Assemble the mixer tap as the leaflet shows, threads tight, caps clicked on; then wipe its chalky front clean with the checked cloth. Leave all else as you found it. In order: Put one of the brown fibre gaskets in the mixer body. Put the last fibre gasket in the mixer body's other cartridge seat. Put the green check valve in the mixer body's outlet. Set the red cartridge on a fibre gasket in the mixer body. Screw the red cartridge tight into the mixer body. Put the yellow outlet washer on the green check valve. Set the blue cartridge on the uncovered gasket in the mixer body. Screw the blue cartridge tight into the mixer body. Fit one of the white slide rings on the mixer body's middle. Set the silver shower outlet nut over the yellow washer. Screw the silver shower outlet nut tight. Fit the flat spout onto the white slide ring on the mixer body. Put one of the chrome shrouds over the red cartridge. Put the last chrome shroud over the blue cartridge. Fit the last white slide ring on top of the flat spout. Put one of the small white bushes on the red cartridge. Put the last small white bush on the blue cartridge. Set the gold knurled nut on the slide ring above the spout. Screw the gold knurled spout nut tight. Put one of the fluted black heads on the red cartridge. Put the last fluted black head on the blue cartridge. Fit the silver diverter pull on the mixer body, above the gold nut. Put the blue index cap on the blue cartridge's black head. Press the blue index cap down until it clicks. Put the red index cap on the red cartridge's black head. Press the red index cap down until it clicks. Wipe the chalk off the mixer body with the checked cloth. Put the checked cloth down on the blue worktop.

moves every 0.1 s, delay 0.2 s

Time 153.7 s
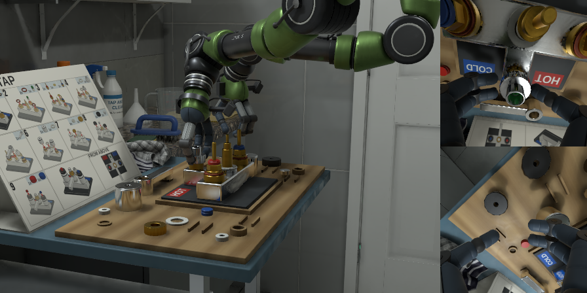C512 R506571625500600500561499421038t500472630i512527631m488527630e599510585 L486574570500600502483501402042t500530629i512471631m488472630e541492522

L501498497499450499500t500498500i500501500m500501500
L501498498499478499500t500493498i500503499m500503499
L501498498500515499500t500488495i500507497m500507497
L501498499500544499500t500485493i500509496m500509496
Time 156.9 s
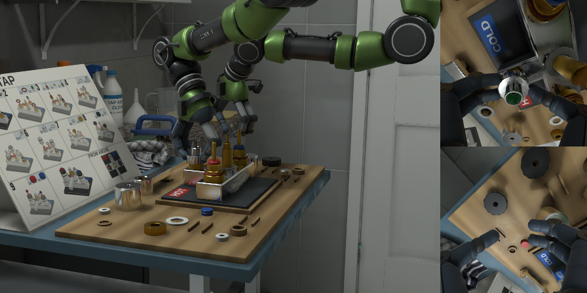C512 R506571625500600500561500421038t500472630i512527631m488527630e599510585 L486574570500600500565500424032t500526628i512476630m488477629e529482526

L501498500501556500500
L501498500500569500500
L501498500499574500500
L501498499499576501500
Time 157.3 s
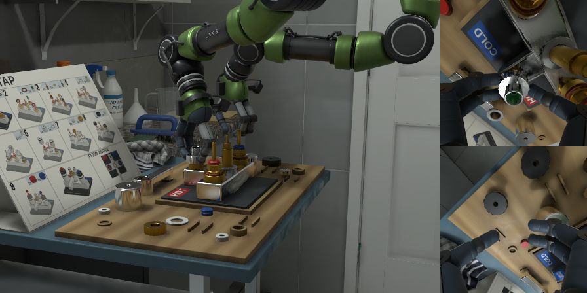C512 R506571625500600500561499421038t500472630i512527631m488527630e599510585 L486574570500600501541501409031t500526628i512477630m488477629e532485526

L501498499499576501500
L501498499499576501500
L501498499499576501500
L501498498499576502500
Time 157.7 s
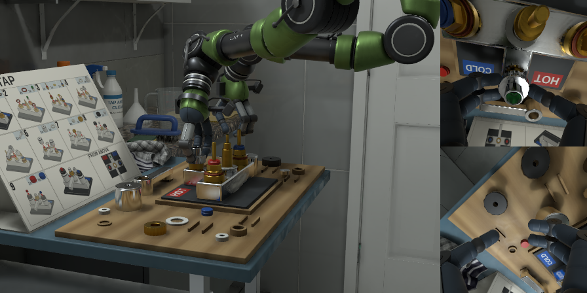C512 R506571625500600500561499421038t500472630i512527631m488527630e599510585 L486574570501600502462502407031t500525628i512477630m488477630e543495520

L501498498499563502500t500493497i500505498m500505498
Lt500501500i500501500m500501500
L501499498500505502500t500502500i500499500m500499500
L501499499500471501500t500503500i500497500m500497500
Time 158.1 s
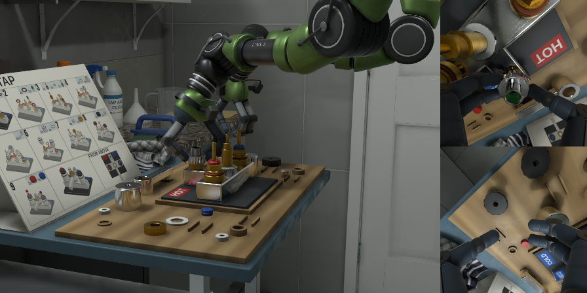C512 R506571625500600500561499421038t500472630i512527631m488527630e599510585 L486574570502600500407502464032t500526628i512476630m488477630e553503508

L500499499500446501500t500503500i500496500m500496500
L500499500500433500500
L500499499500428501500
L500498499499426500500i500498500m500498500
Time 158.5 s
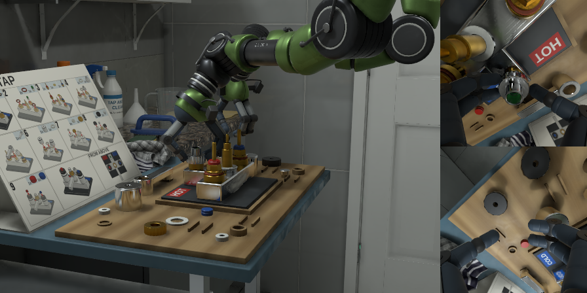C512 R506571625500600500561500421038t500472630i512527631m488527630e599510585 L486574570501600500412501452038t500529628i512474630m488475630e552502510

L500498498499426500500t500500501m500498500
L500497498499426499500
L501498497499426499500t500496501i500505500m500504500
L501498497499426499500t500500501i500505500
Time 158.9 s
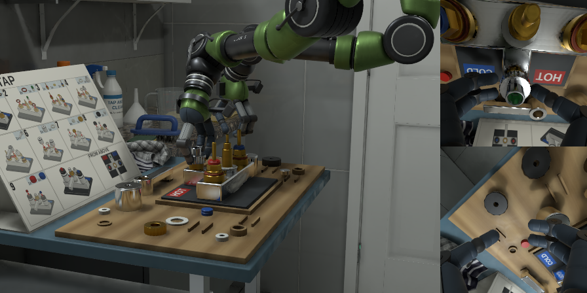C512 R506571625500600500561499421038t500472630i512527631m488527630e599510585 L486575570500600501474501403042t500530628i512471631m488472630e542493521

L501498497499439499500t500501500i500505500
L501497498499463499500t500498499i500500499m500500501
L501498498499497499500t500492497i500503499m500502499
L502498498500531499500t500487495i500506498m500506498
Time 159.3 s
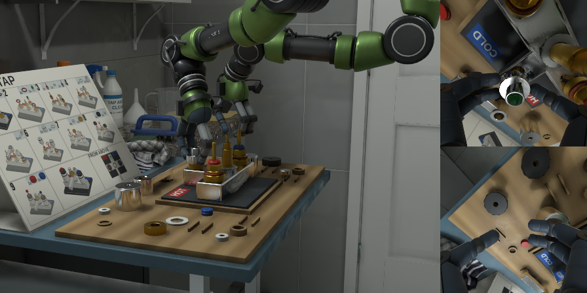C512 R506571625500600500561499421038t500472630i512527631m488527630e599510585 L486575570499600501551501414038t500530630i512476630m488475630e531484526

L501499499501556500500t500485493i500509497m500509496
L501498500501569500500
L501498500500574500500t500486494i500510496m500509497
L501498499499575501500
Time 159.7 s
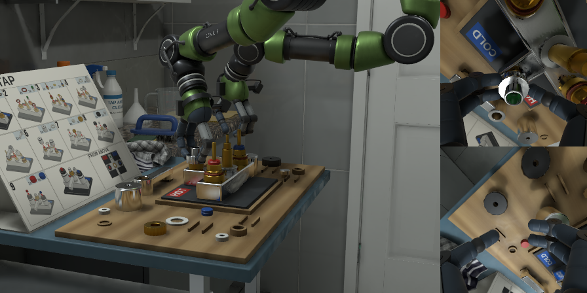C512 R506571625500600500561499421038t500472630i512527631m488527630e599510585 L486575570500600501538500408032t500526628i512477630m488477630e532485526

L501498499499576501500
L501498499499577501500
L501498499499577502500
L501498499499577502500
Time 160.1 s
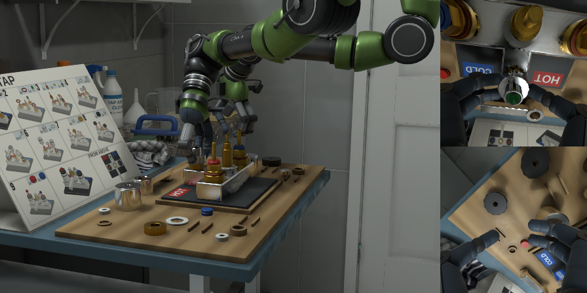C512 R506571625500600500561499421038t500472630i512527631m488527630e599510585 L486575570501600502459502409031t500525628i512477630m488477630e544495519

L501498499500563502500t500494497i500505498m500505498
Lt500501500i500501500m500501500
L501498499500505502500t500502500i500499500m500499500
L501499499500470502500t500502500i500497500m500497500
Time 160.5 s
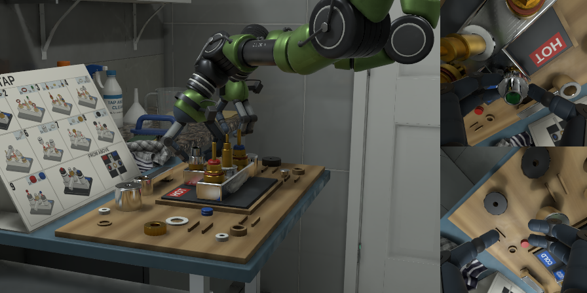C512 R506571625500600500561499421038t500472630i512527631m488527630e599510585 L486574570502600500406502467031t500525628i512477630m488477630e553504508

L500499499500445501500t500503500i500496500m500496500
L500499499499432501500
L500499499499427500500
L500498499499425500500i500498500m500498500
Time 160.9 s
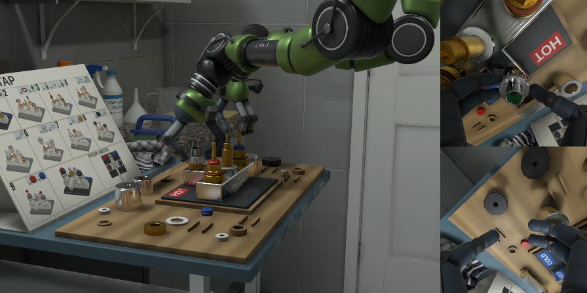C512 R506571625500600500561500421038t500472630i512527631m488527630e599510585 L486574570501600501411501454037t500529628i512474630m488475630e552503509

L500498498499425500500i500498500m500498500
L500497498499425500500
L501498498499425499500t500496501i500505500m500505500
L500498497499425499500t500499501i500505500m500505500
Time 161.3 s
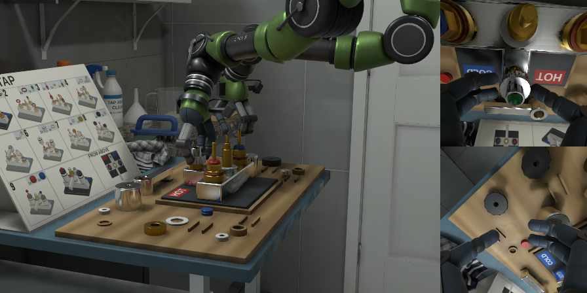C512 R506571625500600500561499421038t500472630i512527631m488527630e599510585 L486575570500600502473501404041t500530628i512472630m488472630e542493521

L501498497499438499500t500501501i500505500
L501497498499462499500t500499500i500500499m500499500
L501498498500496499500t500493498i500502499m500502499
L501498499500531499500t500487494i500507497m500507497
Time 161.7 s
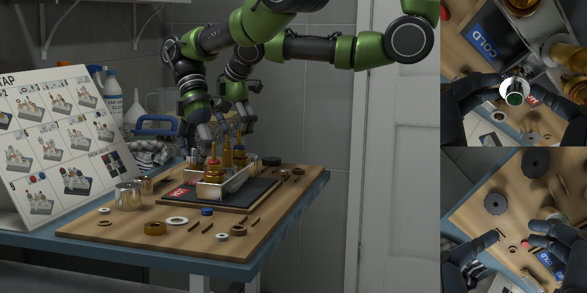C512 R506571625500600500561499421038t500472630i512527631m488527630e599510585 L485575570499600501551501414037t500530630i512476630m488476630e531484526

L501499499500556500500t500485492i500510496m500510496
L501498500500569500500i500509497
L501498499500574500500t500486494i500510497m500509497
L501498499499575500500
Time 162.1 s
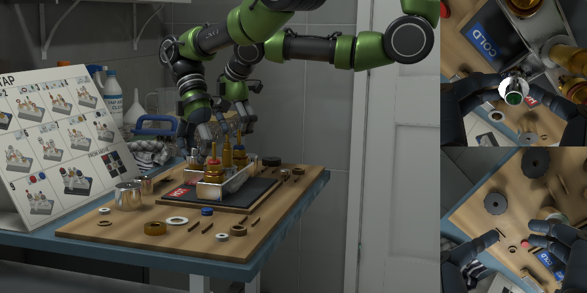C512 R506571625500600500561500421038t500472630i512527631m488527630e599510585 L486575570500600501538500408032t500526628i512477629m488477629e532485526

L501498499499576501500
L501498499499576501500i500510496
L501498499499577502500
L501498499500577502500
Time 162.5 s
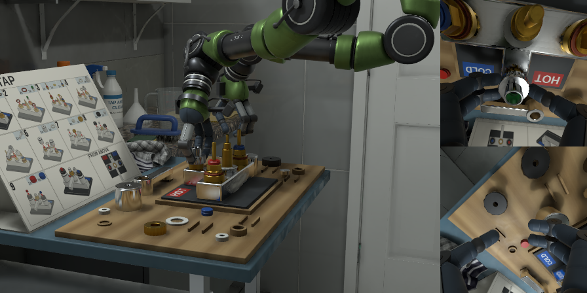C512 R506571625500600500561499421038t500472630i512527631m488527630e599510585 L486575570501600501459502409031t500526628i512477630m488477630e543495519

L500498498500563502500t500493497i500505498m500505498
Lt500501500i500501500m500501500
L500498499499505502500t500502500i500499500m500499500
L501499499500470502500t500503500i500497500m500497500
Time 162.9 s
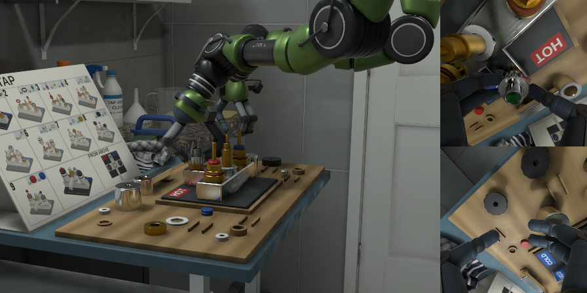C512 R506571625500600500561499421038t500472630i512527631m488527630e599510585 L486575570502600501406502467032t500526628i512477630m488477630e553504508

L501499499500445501500t500503500i500496500m500496500
L500499499500432501500
L500499499499427501500
L500498499499426500500i500498500m500498500
